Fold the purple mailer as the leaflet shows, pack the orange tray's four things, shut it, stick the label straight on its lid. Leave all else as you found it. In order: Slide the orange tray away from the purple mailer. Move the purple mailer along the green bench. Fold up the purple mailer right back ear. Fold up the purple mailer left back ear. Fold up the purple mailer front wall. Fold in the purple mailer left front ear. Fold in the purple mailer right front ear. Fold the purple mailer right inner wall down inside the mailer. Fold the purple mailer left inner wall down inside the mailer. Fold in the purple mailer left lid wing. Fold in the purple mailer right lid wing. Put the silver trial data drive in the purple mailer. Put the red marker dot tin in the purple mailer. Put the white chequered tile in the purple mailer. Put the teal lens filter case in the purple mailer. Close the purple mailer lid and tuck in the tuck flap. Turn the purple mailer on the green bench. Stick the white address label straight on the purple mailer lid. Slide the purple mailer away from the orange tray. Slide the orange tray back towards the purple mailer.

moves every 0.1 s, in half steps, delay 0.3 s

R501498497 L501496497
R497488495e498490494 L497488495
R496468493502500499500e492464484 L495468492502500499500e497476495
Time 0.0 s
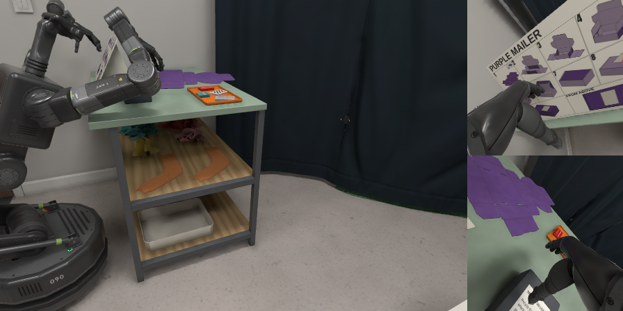C526 R407551567500600500573500568096t515488623i521606624m504606625r487607622l472604602e425546496 L308541645500600500427500432096t515512623i521394624m504394625r487393622l472396602e244554632

R495448492503500498500e486444478 L493448490503500498500e502462496
R495442492e483440478 L495444492e507456496
R499454496e483448482 L499456496e504462495
R503466501e485456484 L503464501e504466495
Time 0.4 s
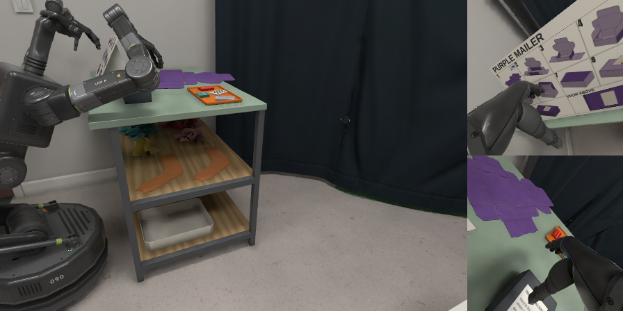C526 R406546567501600500573499568096t515488623i521606624m504606625r487607622l472604602e424543495 L307536645500600500427501432096t515512623i521394624m504394625r487393622l472396602e244552631

R504470502e486454483 L506466501e506468494
R504476502500500500500e488456482 L507472503498500501500e502470492
R506492501498500501500e491474487 L507490503e497482495
R506504501 L504502502
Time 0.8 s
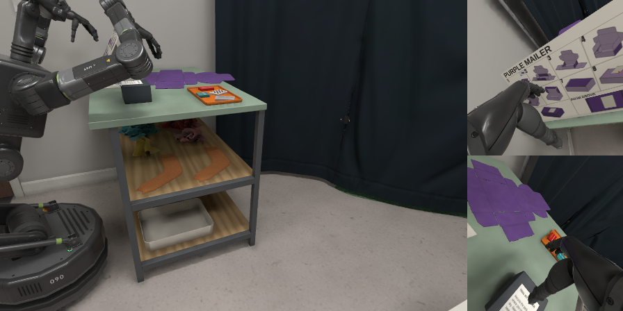C526 R406537567501600501573499569096t515488623i521606624m504606625r487607622l472604602e421531490 L307527645501600501427501432096t515512623i521394624m504394625r487393622l472396602e244543630

hold
L502496499
hold
hold
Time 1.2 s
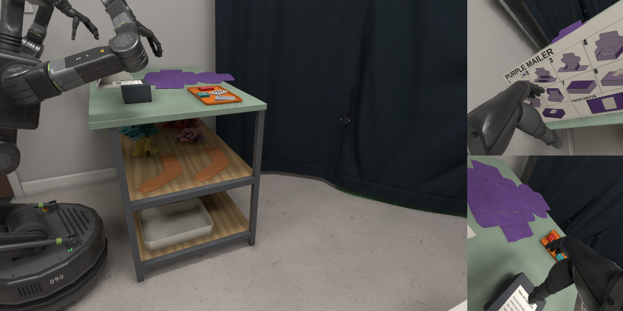C526 R407536567500600499573500569096t515488623i521606624m504606625r487607622l472604602e419525487 L308526645500600500427500432096t515512623i521394624m504394625r487393622l472396602e244539629

R497496495
R496498498502502503500
R494500502503502508500
R492502505506504513500e500500500
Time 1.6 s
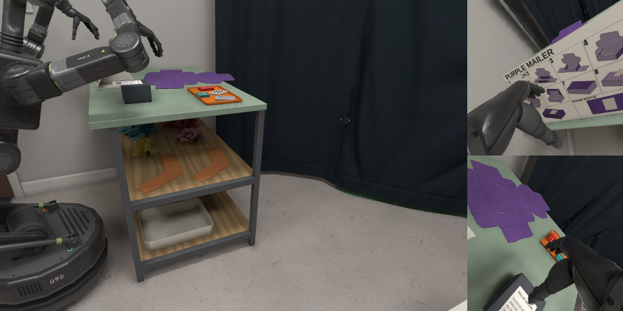C526 R407535567500600500573500569096t515488623i521606624m504606625r487607622l472604602e419525488 L308525645500600500427500432096t515512623i521394624m504394625r487393622l472396602e244539629

R487504509507506517500e502504496
R483504511510506522500e502504499
R480506513511508528500e503510498
R477506515512512533500e503510498
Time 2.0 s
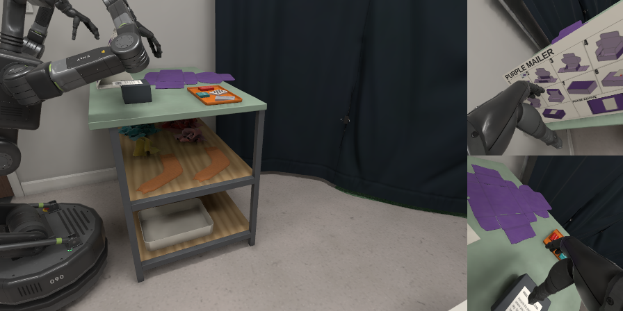C526 R405536569493600503574503567096t515488623i521606624m504606625r487607622l472604602e419525488 L308525646500600500427500432096t515512623i521394624m504394625r487393622l472396602e244539629

R470502517514514539500e503510498
R467502519512516544500e503510498
R465498520512520552500e503510498
R464492521511522557500e504510495
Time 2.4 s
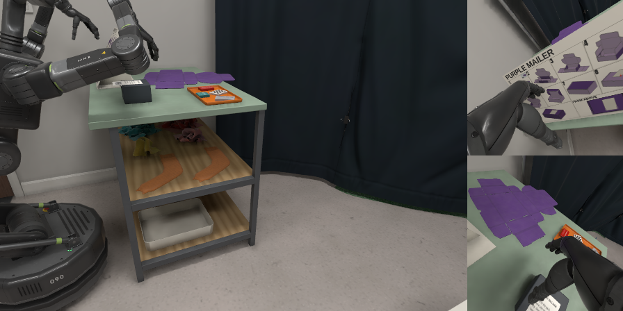C526 R399538573473595512577515562096t515488623i521606624m504606625r487607622l472604602e419526487 L308525646500600500427500432096t515512623i521394624m504394625r487393622l472396602e244539629

R465486523512526562500e504510495
R466480525508528567500e505516497
R469472523505532573500e505516497
R473464525503534582500e506518494
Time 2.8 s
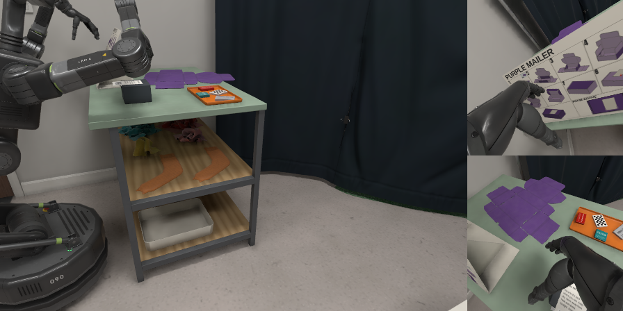C526 R389536579437572528574544551096t515488623i521606624m504606625r487607622l472604602e420529486 L308525646500600500427500432096t515512623i521394624m504394625r487393622l472396602e244539629

R482456524499538587500e504514492
R490452525494538593500e504516492
R502444525490538598500e504518492
R516442525486538603500e506522494
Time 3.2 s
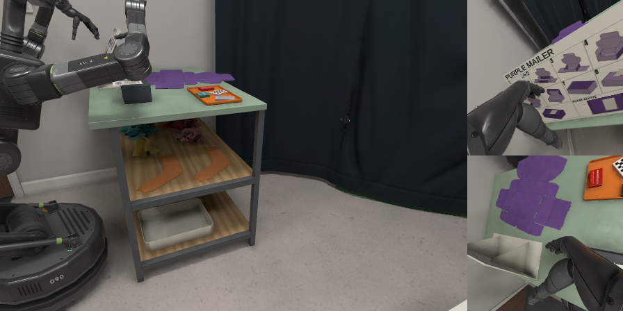C526 R383529585418534546553576538096t515488623i521606624m504606625r487607622l472604602e421531485 L308525646500600500427500432096t515512623i521394624m504394625r487393622l472396602e244539629

R531438522480538609500e506522494
R545442521477536614500e506522494
R559444521474534617500e504520492
R574450518472530621500e503520491
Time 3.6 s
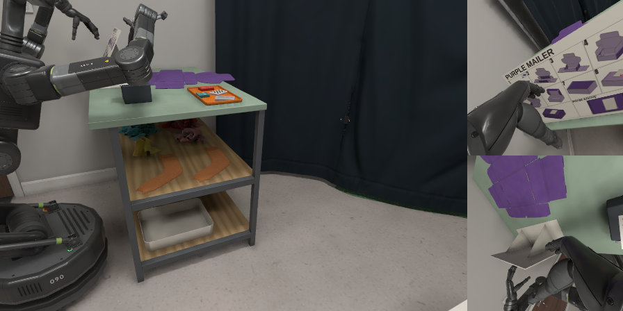C526 R385515592430481568495597522096t515488623i521606624m504606625r487607622l472604602e422534483 L308525646500600500427500432096t515512623i521394624m504394625r487393622l472396602e244539629

R589458516471526627500e503522491
R601472512471522631500e504524492
R611482509472516636500e503524491
R615492504476512638500
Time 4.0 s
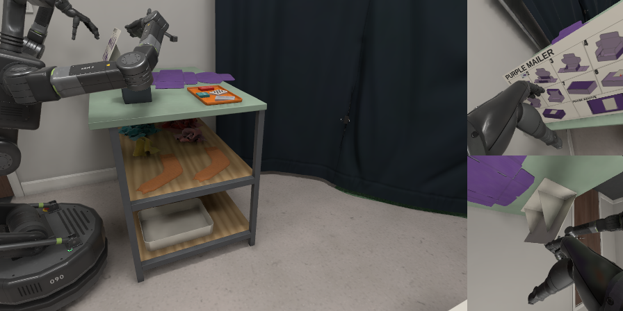C526 R401503598481456588423562515096t515488623i521606624m504606625r487607622l472604602e423538481 L308525646500600500427500432096t515512623i521394624m504394625r487393622l472396602e244539629

R619500499479510643500
R622510496484508647500
R614514495491506647500
R598518496496504644500
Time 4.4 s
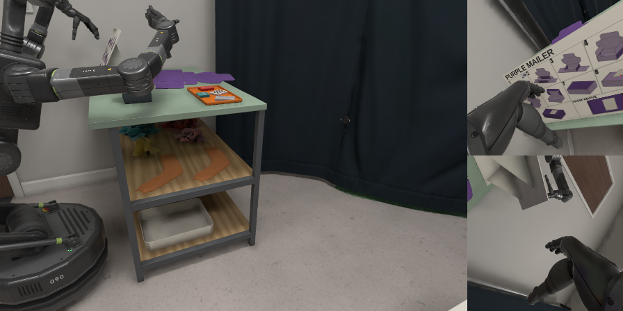C526 R427501601527481594406472521096t515488623i521606624m504606625r487607622l472604602e424542479 L308525646500600500427500432096t515512623i521394624m504394625r487393622l472396602e244539629

R575520498498502635500
R554528503499502625500
R537536505497502619500e499504510
R521548510494500614500e499506513
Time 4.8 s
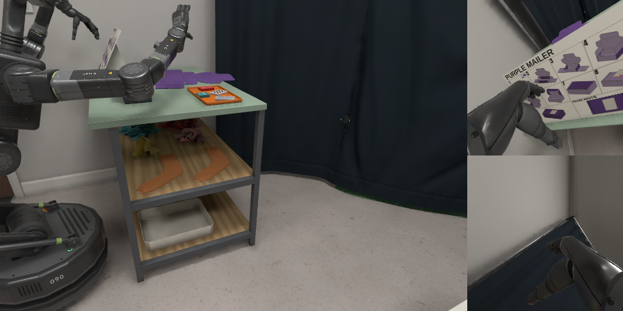C526 R450506600528522594480406528096t515488623i521606624m504606625r487607622l472604602e424545478 L308525645500600500427500432096t515512623i521394624m504394625r487393622l472396602e244539629

R508556512487502607500e498502518
R499562510477508589500
R496562505469512561500
R500560500460514534500e496486527
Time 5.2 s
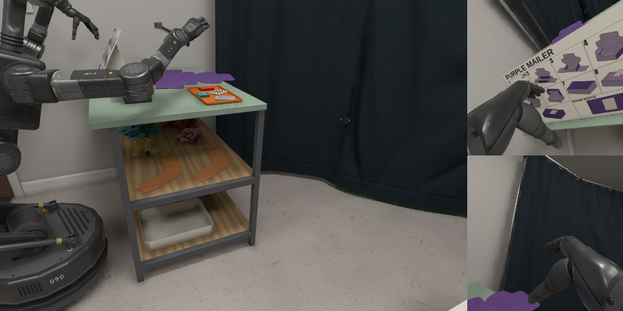C526 R456518602497540592567433532096t515488623i521606624m504606625r487607622l472604602e424546480 L308525645500600500427500432096t515512623i521394624m504394625r487393622l472396602e244539629

R503552493453514512500e494484530
R506546487450512500500e492484532
R506538480451510494500e490482533
R506534472452510493500e491484530
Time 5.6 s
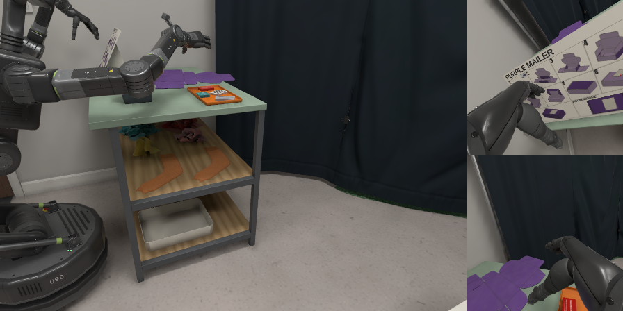C526 R456531603489558581586464537096t515488623i521606624m504606625r487607622l472604602e423544483 L308525645500600500427500432096t515512623i521394624m504394625r487393622l472396602e244539629

R504526469455510494500e491484530
R500526467456508495500e491486530
R499520465459506496500e490486525
R496514464462506496500e490486525
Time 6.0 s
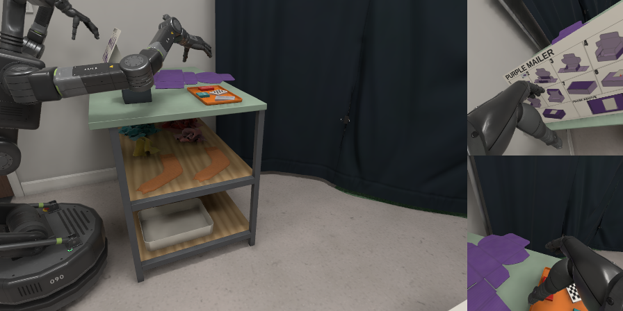C526 R458540598497583556588476541096t515488623i521606624m504606625r487607622l472604602e422541489 L308525645500600500427500432096t515512623i521394624m504394625r487393622l472396602e244539629

R493512464466506499500e491488523
R492508467469504501500e492490520
R491504468472502501500e492490520
R490504471475502502500e493492519
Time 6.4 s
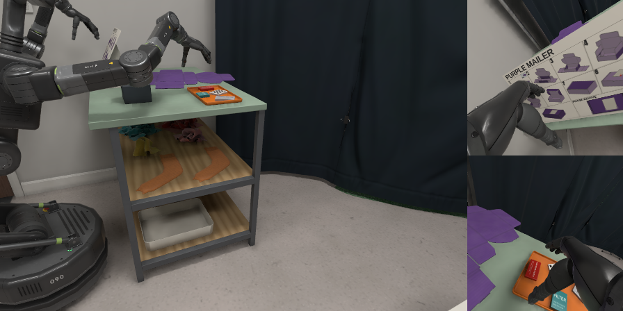C526 R457546590501595530590486542096t515488623i521606624m504606625r487607622l472604602e420538493 L308525645500600500427500432096t515512623i521394624m504394625r487393622l472396602e244539629

R491500475478502500500e493490514
R493500478481502500500e493494514
R494496480487502502500
R495500484489502502500
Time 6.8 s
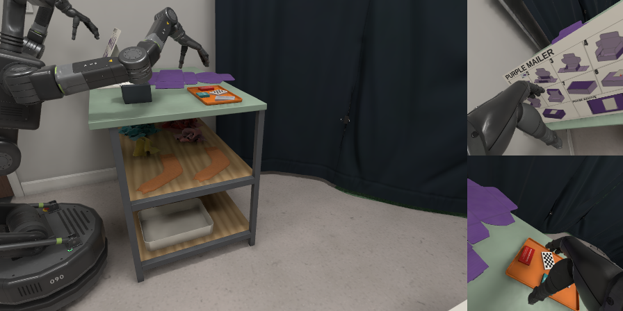C526 R455547583501599511591495542096t515488623i521606624m504606625r487607622l472604602e419536497 L308525646500600500427500432096t515512623i521394624m504394625r487393622l472396602e244539629

R497498488493502500500
hold
hold
hold
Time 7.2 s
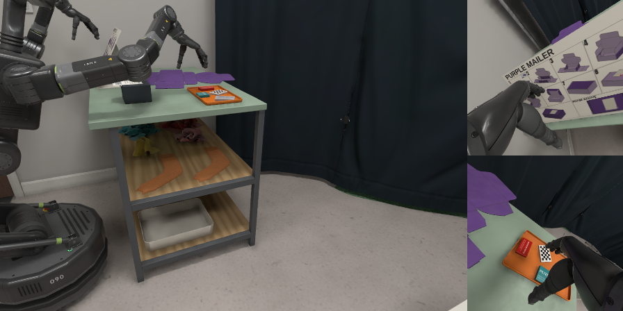C526 R454547579500600501591500541096t515488623i521606624m504606625r487607622l472604602e418534498 L308525645500600500427500432096t515512623i521394624m504394625r487393622l472396602e244539629

hold
hold
R499498496
R498496494
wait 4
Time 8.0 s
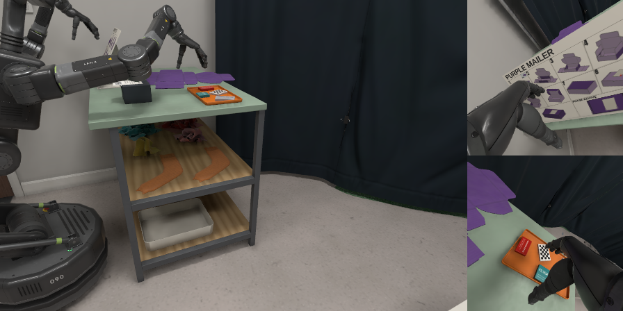C526 R454547579500600500591500541096t515488623i521606624m504606625r487607622l472604602e418534498 L308525646500600500427500432096t515512623i521394624m504394625r487393622l472396602e244539629

Rr500497501
Ri501500500m501500500r500476499l501488505
Ri502500500m502500500r501442481l504457504
Ri502500500r502440455l507437481
Rr503461449l506450456
Rl503477457
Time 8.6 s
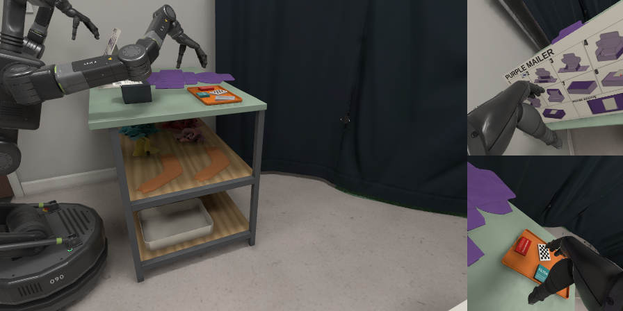C526 R454547579500600500591500541096t515488623i522605624m505606625r487578620l473588608e418534498 L308525646500600500427500432096t515512623i521394624m504394625r487393622l472396602e244539629

Rr501499488l500498475
Rr500499497l500500494
R501504497t500503501i501493501m500496500r500501496l500501496
R499520498t500509501i501487501m500490500r500501497
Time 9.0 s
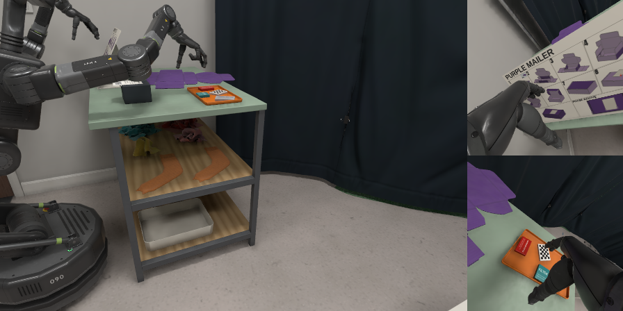C526 R454547579500600500591500541096t515488623i523606624m506606625r490539570l479538565e418534498 L308525646500600500427500432096t515512623i521394624m504394625r487393622l472396602e244539629

R498534497t500511501i500486501m500488500
R499542496t500512500i500488500m500488500
R499542496t500512500i500489500m500488500
R498540497t500512500i500489500m500488500
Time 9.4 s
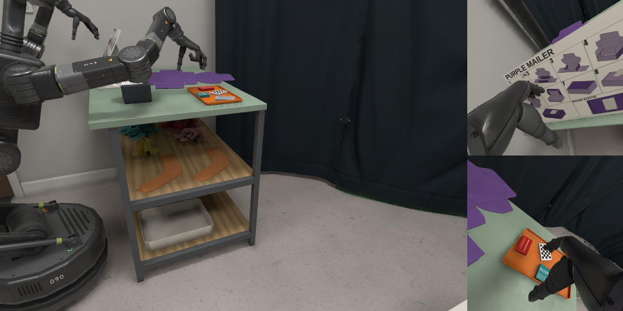C526 R454550579500600500591500541089t515494624i524595626m506600625r490540566l478539560e418535498 L308525646500600500427500432096t515512623i521394624m504394625r487393622l472396602e244539629

R499540498t500514500i500489500m500488500
R499542498t500512500i500488500m500488500
R498542497t500511500i500489500m500488500
R499542496t500510500i500494500m500490500
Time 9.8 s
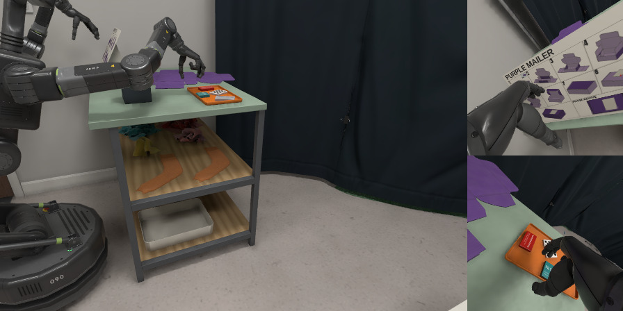C526 R453559578500600500591500541059t515508624i524581626m506584625r490540566l478539559e420541496 L308525646500600500427500432096t515512623i521394624m504394625r487393622l472396602e244539629

R499538496i500496500m501495500
R499534498t500503500m501497500
R499530498t500499500m500499500
R501528497t500505499i500496499m500496499r500500499
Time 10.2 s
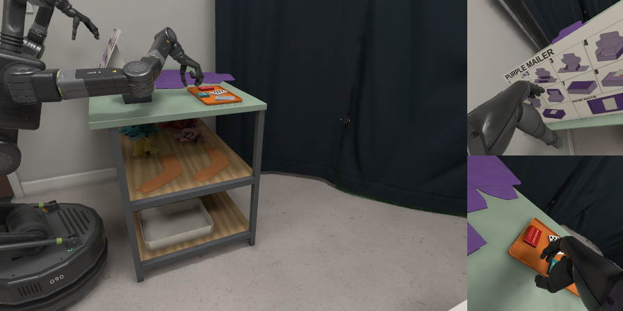C526 R453569578500600500591500541033t515522624i524570626m506570625r490540566l478539559e421546494 L308525646500600500427500432096t515512623i521394624m504394625r487393622l472396602e244539629

R501524497t500501500i500501500m500499500
R501514497t500501500i500501500
hold
Rr500500501
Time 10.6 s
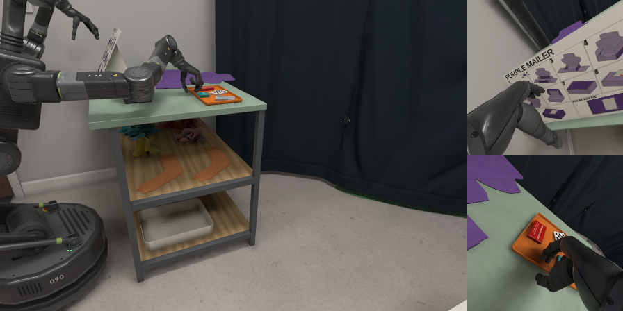C526 R453576579500600500591499541025t515526624i524566625m506567625r490540566l478539559e421551492 L308525646500600500427500432096t515512623i521394624m504394625r487393622l472396602e244539629

Rt500501500i500501500
Rt500505500i500497500m500496500
hold
Rt500505500i500497501
Rt500504500i500497500m500496500
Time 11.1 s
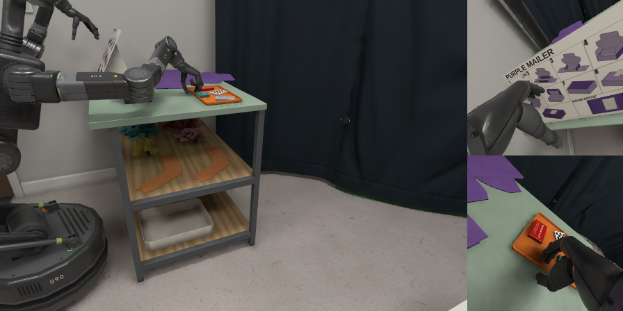C526 R453576579501600501591499541027t515525624i524566625m506567625r490540566l478539559e421551492 L308525646500600500427500432096t515512623i521394624m504394625r487393622l472396602e244539629

Rt500504500i500496500m500496500
Rt500504500i500494500m500496500
Rt500504500i500495500m500496500
Rt500504500i500494500m500496500
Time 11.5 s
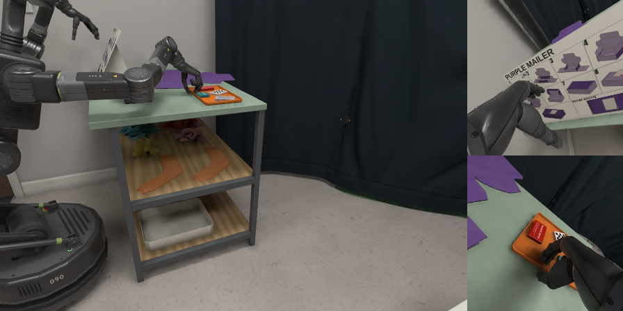C526 R454576579501600501591499541018t515531624i524564626m506563625r490540566l478539559e421551492 L308525646500600500427500432096t515512623i521394624m504394625r487393622l472396602e244539629

Rt500504500i500493499m500496500
Rt500504500i500493499m500496500
Rt499504500i499493499m500496500
Rt500499500i499495500m500496500
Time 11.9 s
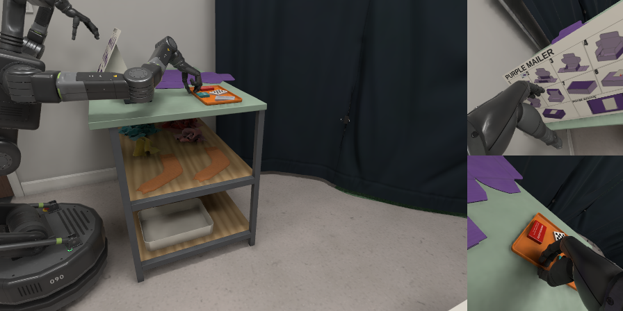C526 R454576579501600501591499541007t516536624i524560626m506557625r490540566l478539559e421551492 L308525646500600500427500432096t515512623i521394624m504394625r487393622l472396602e244539629

Rt500502499i499497500m500499500
Rt502516494i498494497m499494497r500500498l501500499
Rt503529487i497489494m499489493r500500497l501500497
Rt504534482i497485492m498485491
